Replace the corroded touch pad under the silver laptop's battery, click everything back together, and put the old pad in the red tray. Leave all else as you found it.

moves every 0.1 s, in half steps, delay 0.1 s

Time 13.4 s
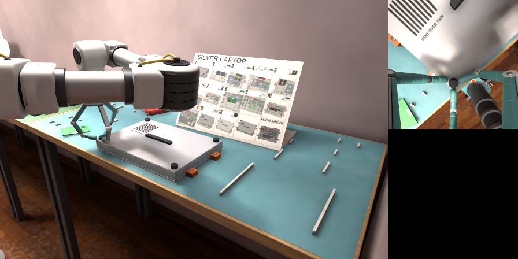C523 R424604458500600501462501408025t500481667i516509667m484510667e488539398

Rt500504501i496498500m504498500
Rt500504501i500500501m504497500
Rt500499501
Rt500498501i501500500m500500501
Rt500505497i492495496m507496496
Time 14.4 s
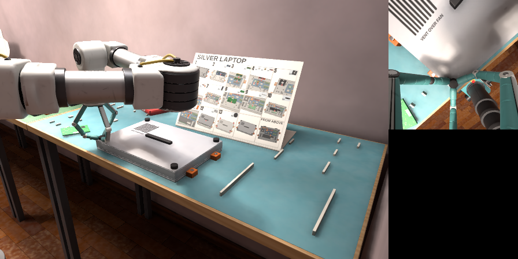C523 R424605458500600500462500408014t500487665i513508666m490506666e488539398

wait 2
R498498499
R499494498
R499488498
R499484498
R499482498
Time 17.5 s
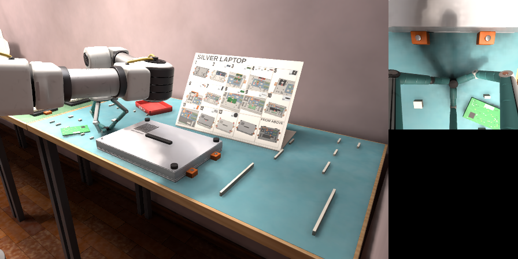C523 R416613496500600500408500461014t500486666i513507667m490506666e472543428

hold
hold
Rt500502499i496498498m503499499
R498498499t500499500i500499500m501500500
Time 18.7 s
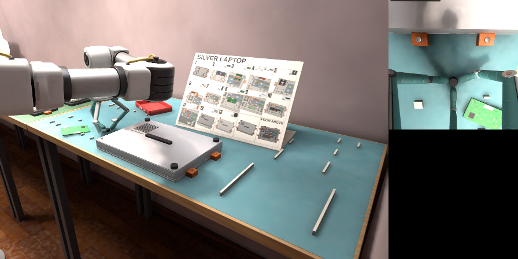C523 R416611496500600500408500461025t500481667i517509667m484509666e472543427

R521436501500504500500
R534424503500510500500
R553432505500526500500
R569450503500542500500
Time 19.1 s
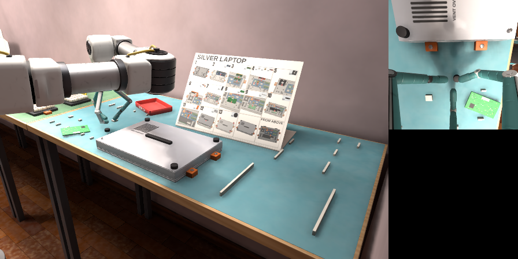C523 R422600497500600500406500467026t500480667i517509667m483510667e474536425

R584472505500560500500
R594486504500572500500
R599496505500576500500
R600500505499574498500
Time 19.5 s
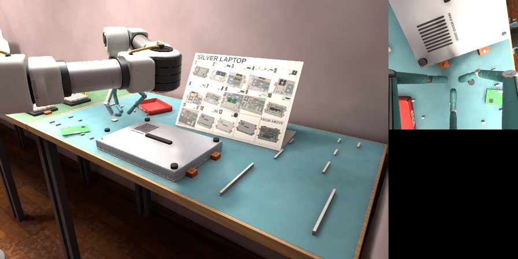C523 R438597497499600500400499506026t500480667i517509667m483510667e479535419

R594506504499562498500
R580512506499548498500
R557520504500528500500
R533526502
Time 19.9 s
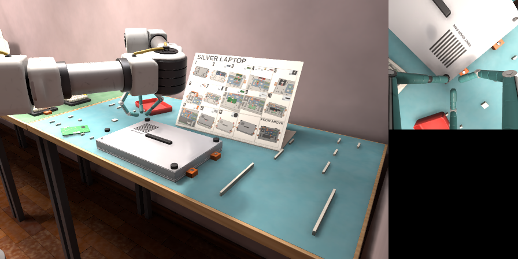C523 R453599498500600500407500536026t500480667i517509667m483510667e481535415

R515528500
R504526499
R498520501
R498514499
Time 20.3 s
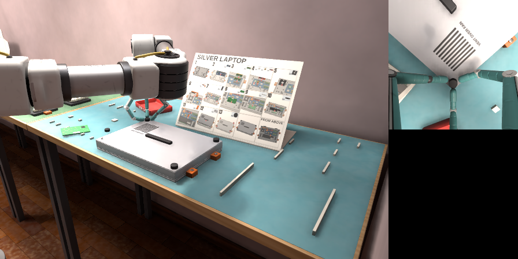C523 R455604498499600500407500538026t500480667i517509667m483510667e481538414

hold
Rt500499501
R496504499
hold
Rt500498502
Rt500501501i498499500m502499500
Rt500504501i496498500m504498500
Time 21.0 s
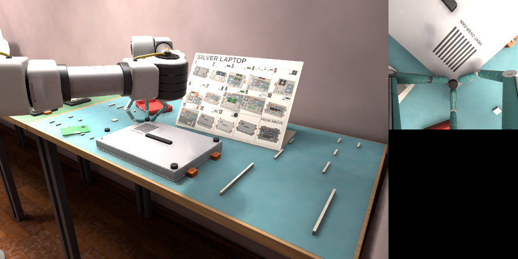C523 R455604498500600500407500538025t500481667i517509667m483510667e481538414

R496504499500500500500i496498500
Rt500504501i496498500m504498500
Rt500504501i496498500m499500500
Rt500499501i496498500
Rt500505498i493496496m508495496
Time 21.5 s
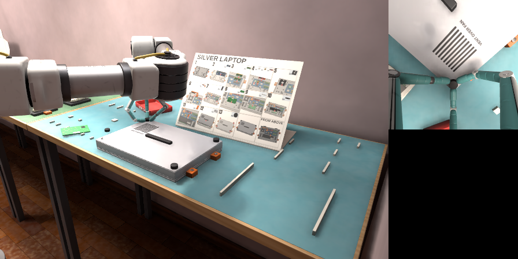C523 R455604498500600500407500538017t500486667i512507668m485509667e481538414

Rt500511493i485491490m518490490
Rt500517489i480488485m523487485
Ri480489486
hold
hold
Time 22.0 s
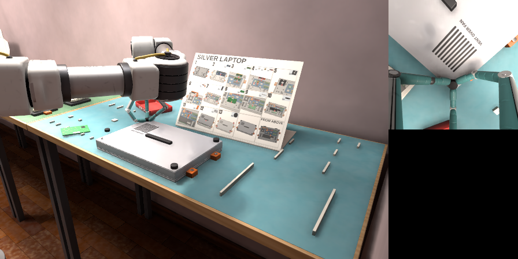C523 R455604499500600500407499538014t500488665i511506666m487507666e481538413

R498498499
R496494501
R496490501
R496484501
R496482501
R494480502
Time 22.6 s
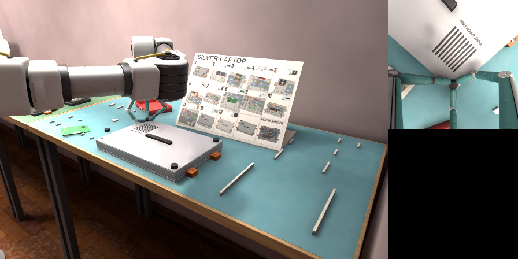C523 R455604499499600500407500538014t500488665i512506667m487508667e481538414

R494482502
Rt500513494i479489486
hold
hold
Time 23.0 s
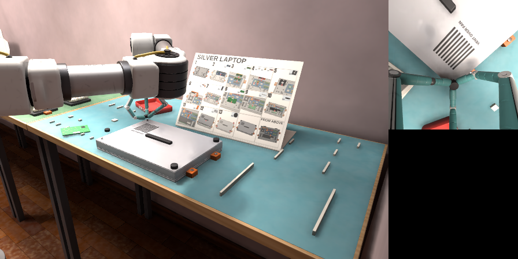C523 R455602499500600500407500538012t500489663i511507666m487506666e481537414

R498498499i480488486m522490486
hold
hold
hold
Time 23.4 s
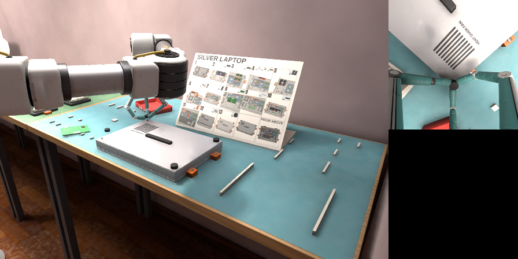C523 R455602499500600500407500538012t500489664i511507666m488506666e481537414

R499500498
hold
R498498499
hold
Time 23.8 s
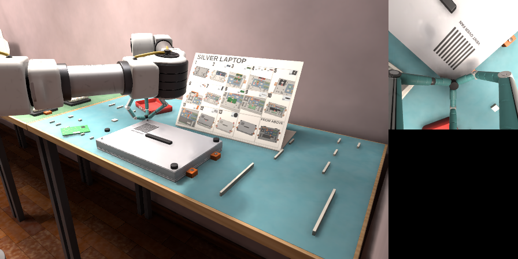C523 R455602499500600500407500538012t500489664i511507666m488507666e481537414

Rt500512494m522491486
hold
R496494501t500509496i483490489m518493489
R492488502t500506498i485492491m515493491
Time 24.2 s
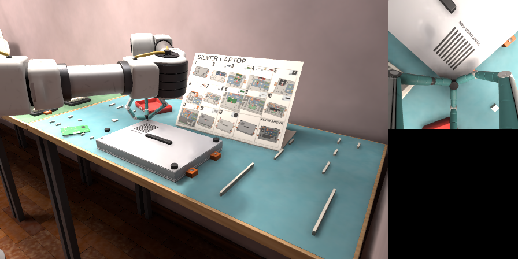C523 R455602499500600500407500538012t500489664i512506666m489508666e481537414

R476482510t500505499i487494493m512494493
R452476523t500505498i488496493m510495494
R423478539t500505498i489497494m509496495
R400484551t500504498m508496495
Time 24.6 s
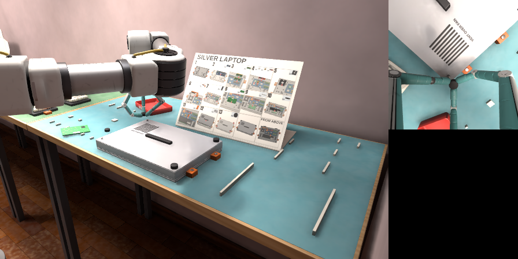C523 R449599502500600500407500538014t500487666i512505666m489508666e478536419

R391502556i490498495m508496496
R396522552m508496496
R416544543t500503498m508497496
R439560528t500503499i491497496m507497496
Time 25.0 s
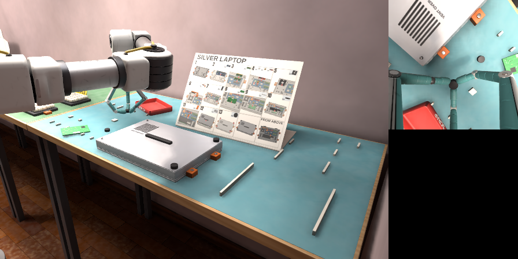C523 R431602511500600499407500538014t500487666i512506666m488508666e469537432

R461562518i492497496
R477552508
R488538503
R496522501i492498496
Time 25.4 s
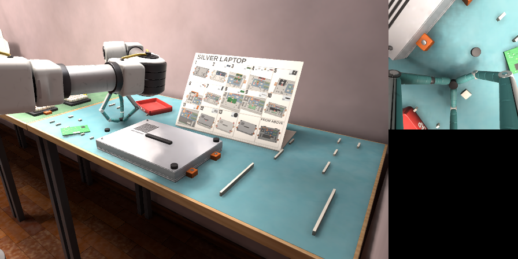C523 R426611514500600500407500538015t500487667i512506666m488508666e467542435

R498512501
hold
hold
R498500499t500502498i494498497m505497497
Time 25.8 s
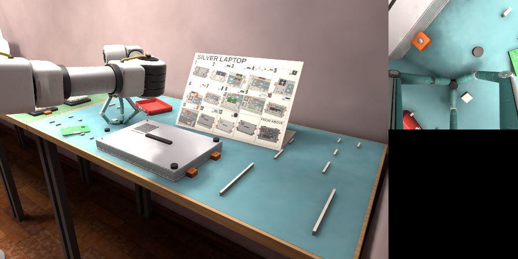C523 R426613514500600500407500538014t500487666i512507666m488508666e467543435

R495498497t500501499i498499499m502499499
Rt500499500i501500500m500501500
Rt500498501i501501500m499501500
Rt500498501i501501500m499501500
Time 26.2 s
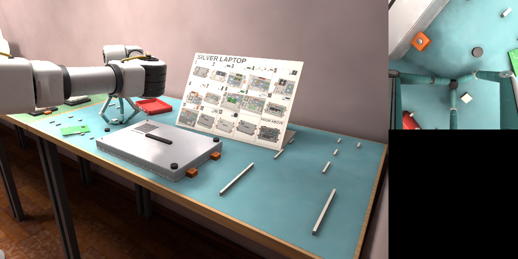C523 R426613514500600500407500538017t500486666i513507667m486509667e467543434

R498496499t500497501i501501500m498501500
R498492499t500496501i503502500m497501500
R498486499t500496500
R501470496m499500500
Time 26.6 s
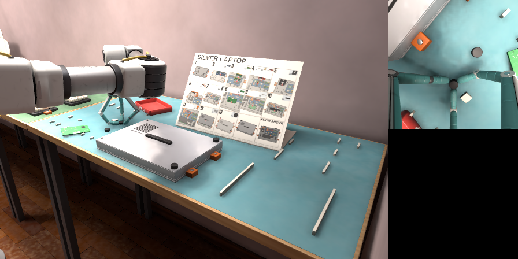C523 R426612514500600500407500538024t500482667i516509667m483510667e467542434

R508452492t500499500
R522432482
R537424474500498500500t500499501
R557434458500492500500
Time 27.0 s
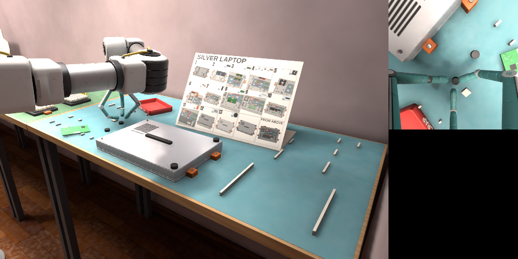C523 R430603511500600500407500537026t500481667i516509667m483510667e469538432

R576454445500488500500i501501500m499500500
R594476434499484498500e557484417
R604490425499482498500
R608496424498480501500
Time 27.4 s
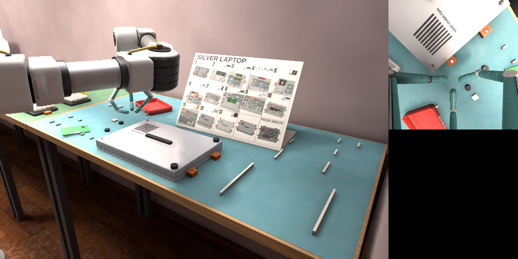C523 R445597501500600501404500529027t500480667i517510667m483510667e479534419

R610496422498480501500
R610498423498478501500
R608498422499478498500
R608498422499480498500
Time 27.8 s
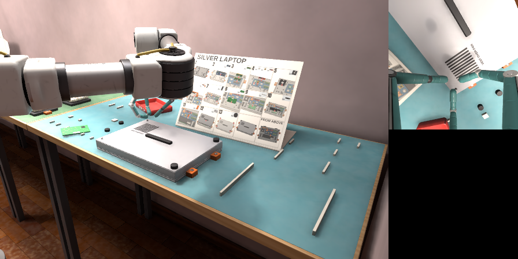C523 R465597487500600500401500517027t500480667i517510667m482510667e487535402

R608496424499480498500
R608496424500480500500
R608498424500480500500
R610498423500480500500
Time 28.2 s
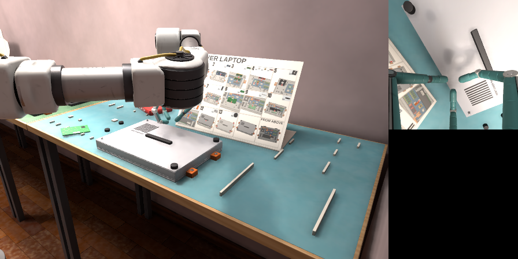C523 R484597474499600501400499504027t500480667i517510667m482510667e491535385

R610498423499480498500
R608498424499480498500
R606498424499480498500
R597504429499484498500
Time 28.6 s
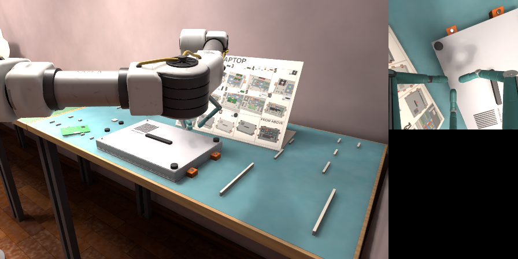C523 R503597461500600501400500492027t500480667i517510667m482510667e492535373

R583510439499488498500e500494454
R559518458499492498500e500500469
R537524474
R515528488
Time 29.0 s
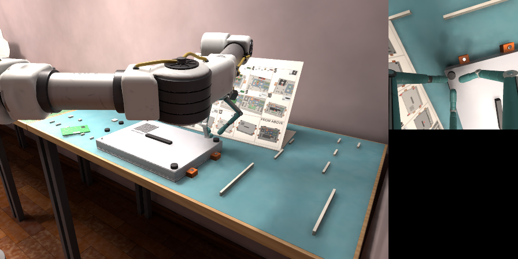C523 R516600452500600500401500486027t500480667i517510667m482510667e492534366

R503526495
R498520499
R496514501
hold
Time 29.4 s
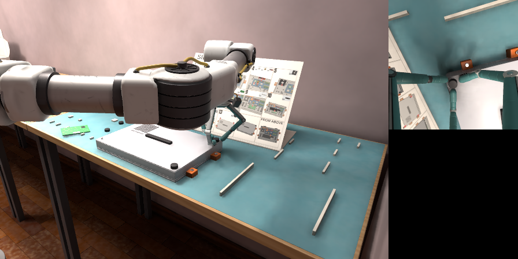C523 R517604452500600500401501486027t500481667i517510667m482510667e492536366

hold
Ri500500501
R496504499t500499502
Rm500500501
Rt500501502i498499501m502499501
Rt500504501i496498500m504498500
Ri496497500m504498500
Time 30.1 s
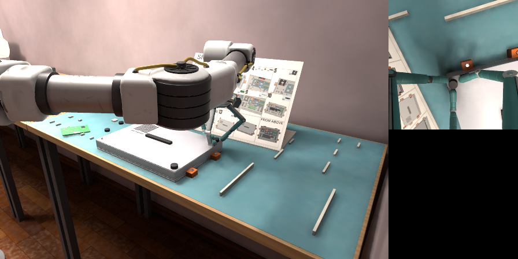C523 R517604452501600501401501486025t500481667i516510667m483510668e492536366

Rt500504501i496497500m504498500
Rt500504501i496498500m504498500
Rt500499501i499500500m501500500
Rt500505496i492496495m508495495
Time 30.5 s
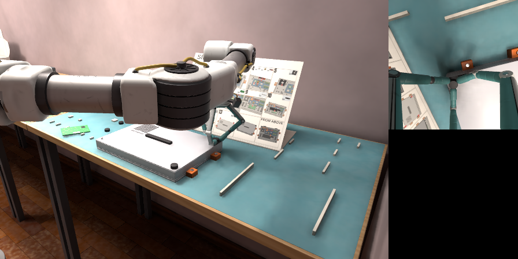C523 R517604452501600501401501486017t500486667i513507668m487508668e492536366

Rt500512492i484491489m516490489
Rt500518488i479488485m521488485
Rt500516490i480488487m520488487
Rt500515491
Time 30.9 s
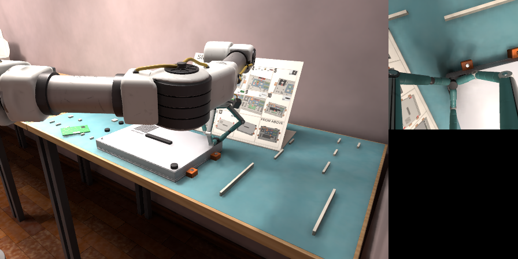C523 R517605452500600500401500486014t500487664i511507665m487507666e492536366

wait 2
R496498501
R496494501
R496490501
R496484499
R496482499500500500500
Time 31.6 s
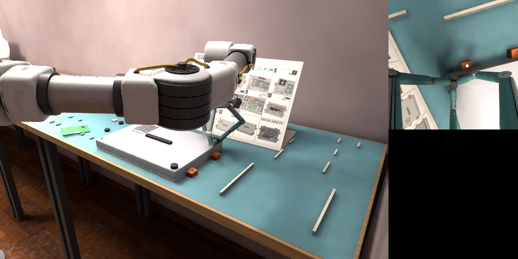C523 R517604452500600500401500486014t500487664i511507666m487507666e492536366

R496480499
hold
R498494501t500513493i482491488m521488486
hold
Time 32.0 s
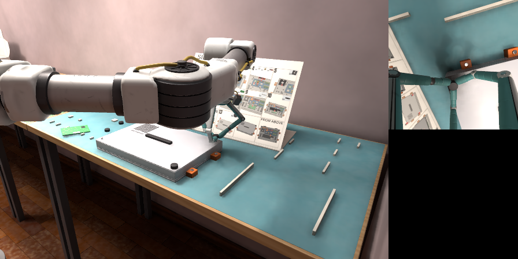C523 R517602452500600500401500486012t500488663i510505665m488508666e492535366

hold
hold
R501492498t500511495i483493490m517488488
R506486492t500508497i486495492m514489490
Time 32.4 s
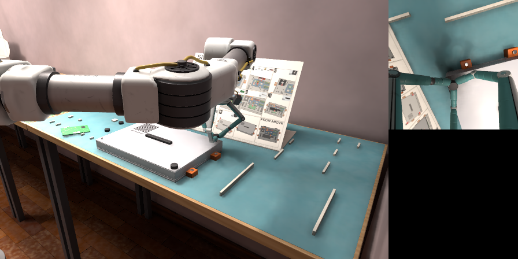C523 R517602452500600500401500486012t500488663i511505665m488508666e492535366

R522478480t500506499i488496494m512491492
R540476463t500506498i490497495m511493493
R560482447t500505498i492498496m510494494
R574496437i493498497m509495495
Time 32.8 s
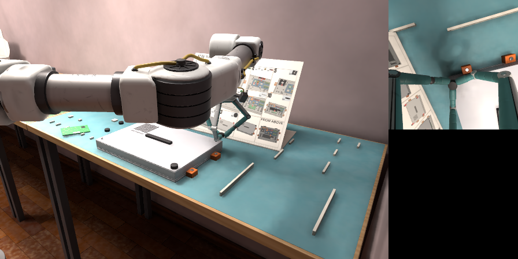C523 R523599446500600500401500486013t500486666i510506666m487506666e492534363

R573518439t500505498i494498497
R562540446t500504498m508496495
R544554462i494498497
R526558474
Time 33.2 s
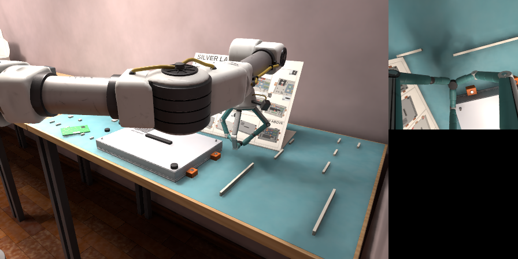C523 R535604437499600500401499486014t500486666i511506666m487507666e491536359

R513550486m507496496
R504538493i495498497
R499524496
R498512499
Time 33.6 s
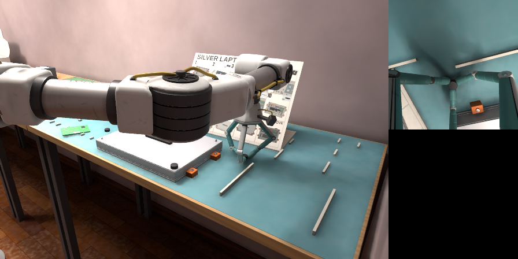C523 R537612435500600500401500486014t500486666i511506666m487507666e491538358

R496504501t500504499
hold
hold
R496498499t500502499i497499499m504498498
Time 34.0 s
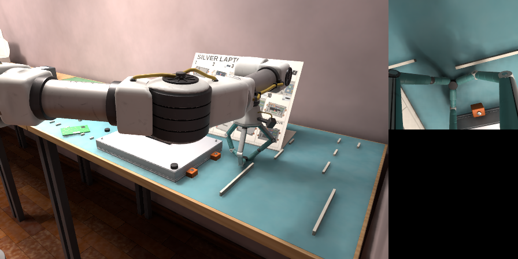C523 R537613435500600500401500487014t500486666i511506666m487507666e491538358

Rt500500499i499500500m501500500
R497498497t500499500i501500500m499500500
Rt500498500i501501500m499500500
R497496497t500497500i502501499m498501499
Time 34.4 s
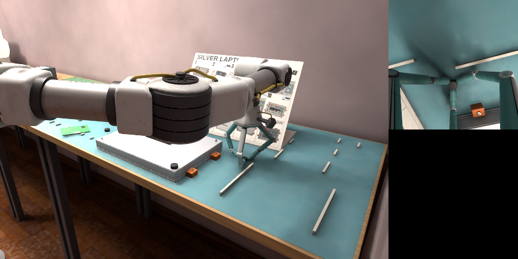C523 R537613435500600500401500486017t500485666i513507666m486508667e491538358

R498494499t500497500i502502499
R498490499t500497500i502501500m498501500
R496480499i502501500
R488458495t500499501i502501501m499501501
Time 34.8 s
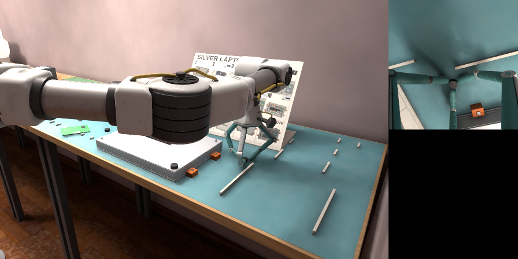C523 R537612435500600500401500486023t500481666i515509666m484509666e491538358

R479438491i502501501m499501501
R461424484500494500500t500499501
R440424475500488500500i501501501e494476460
R416442462500478500500e488480439
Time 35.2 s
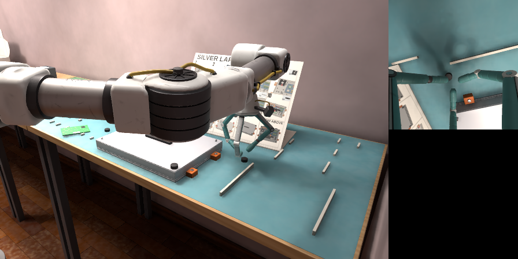C523 R532601432500600500401500484026t500480667i516510667m483509667e490535353

R396464451500468500500
R380484445498460501500
R373494442499456502500
R371496441499454502500
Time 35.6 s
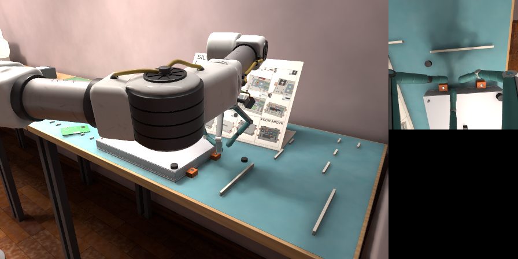C523 R513597424501600500407501463026t500480667i517510667m483510667e487533338

R373498440501456502500
R380504447501462502500
R393510454499470502500
R421520465499482502500
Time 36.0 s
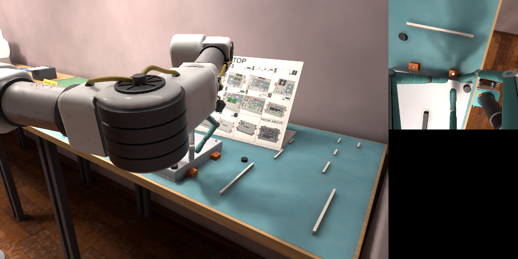C523 R492598414501600501419501442026t500480667i517510667m483510667e481533326

R448526476499490502500
R474530488
R488528495
R496522499
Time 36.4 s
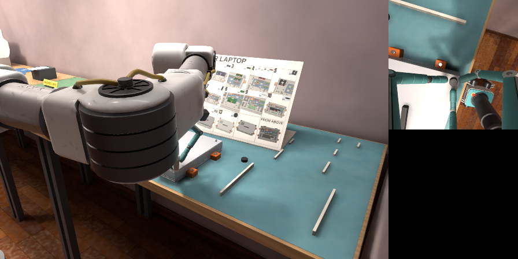C523 R486603411500600500421500439026t500480667i517510667m483510667e479533323

R498514501
R498506501t500500501
hold
Rt500499502i501500501
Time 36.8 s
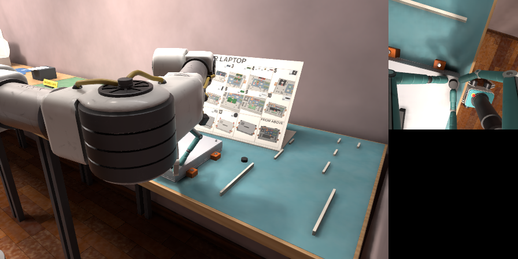C523 R486604411500600500421500439025t500481666i517510667m483510667e479533322

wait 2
Rt500503502i496497501m504498501
hold
Rt500504501m504498500
Rt500504501i499500500m504497500
Rt500504501m500499500
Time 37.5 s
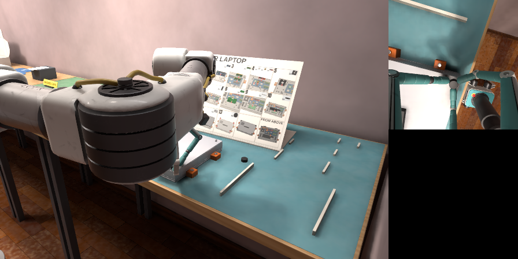C523 R486604411500600500421500439017t500487667i514508667m487508668e479533322

Rt500502499i495497498m504498498
Rt500508494i487492492m512493492
Rt500514490i480488486m520488486
Rt500516490i479488486m521488486
Rt500515491
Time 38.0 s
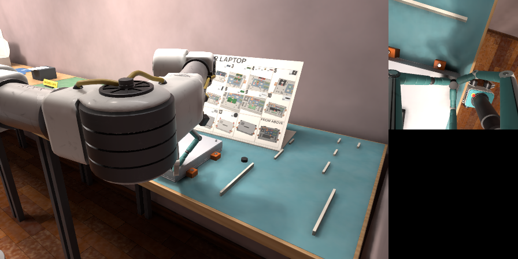C523 R486605411500600500421500438014t500488664i513507666m488507666e479533323

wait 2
R498498499
R497496497
R497490497
R497486497
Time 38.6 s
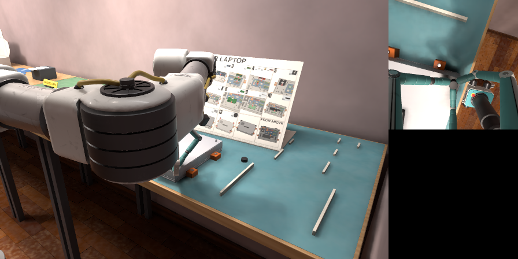C523 R486605411500600500421499438014t500488664i512507666m487506666e479533323

R495482497
R495480497
Rt500513493i481490488m522490487
hold
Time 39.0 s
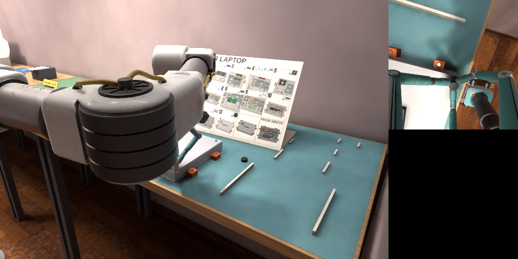C523 R486602411500600500421500439012t500489663i511506665m488507666e479533322

hold
hold
hold
Ri479491487m521488486
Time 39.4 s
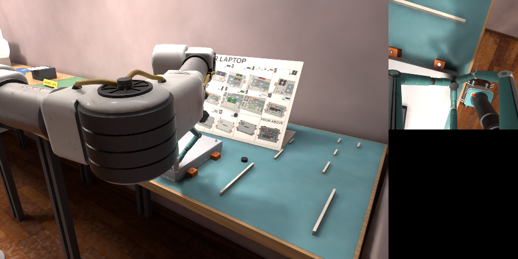C523 R486602411500600500421500439012t500489663i512505666m489508666e479533322

hold
hold
hold
R499490498t500509496i483494490m517490489
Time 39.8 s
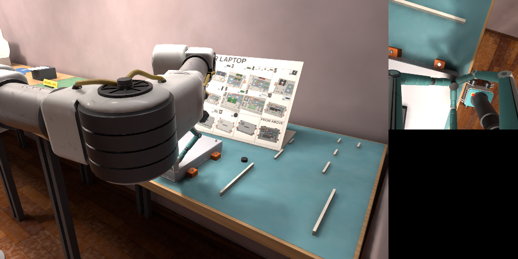C523 R486602411500600500421500439012t500489663i511506665m488507666e479533322

R507484494t500506498i486495492m514492491
R525478485t500505499i488496494m512493493
R546476471t500504499i490497495m512495494
R570482459i491497496m511496495
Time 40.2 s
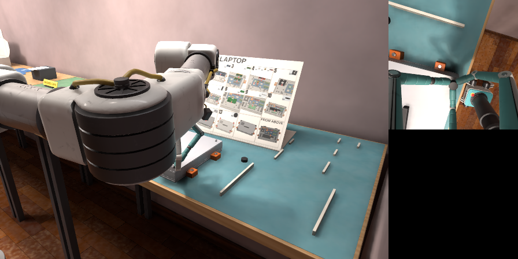C523 R490599409500600500421500438013t500487665i511507666m487506666e478532321

R584494451t500504499m510497495
R580518452i492497497
R570540459m509497495
R550554470t500503498i493498496
